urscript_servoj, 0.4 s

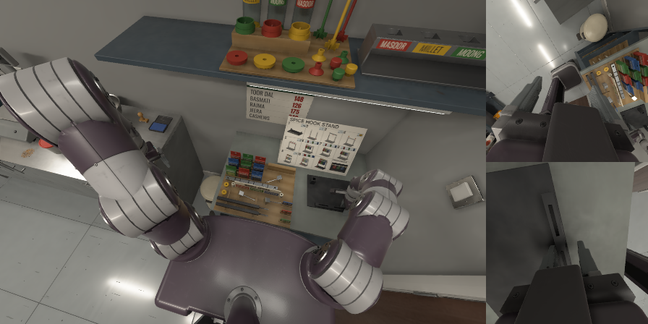R joints 29 86 19 48 -23 34 79, 424 -444 31, -19 -15 -97, -98 -2 19, 41. L joints 51 6 21 119 0 33 -1, 257 420 392, 0 1 -100, 76 -65 0, 94. Torso joints 966. Base. Camera 16 15 978, 51 13 -85, 24 -97 0
servoj([0.5042, 1.5057, 0.3252, 0.8382, -0.4062, 0.5978, 1.3789]) # right
rq_move(144) # right
servoj([0.8839, 0.1033, 0.3732, 2.0808, -0.0007, 0.5741, -0.0193]) # left
rq_move(0) # left
set_torso([0.966])
set_base([0.000, 0.000, 0.0000])

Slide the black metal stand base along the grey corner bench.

servoj([0.5151, 1.4437, 0.3930, 0.9133, -0.4606, 0.5627, 1.4268]) # right
rq_move(157) # right
servoj([0.8947, 0.0952, 0.3744, 2.0894, 0.0036, 0.5708, -0.0338]) # left
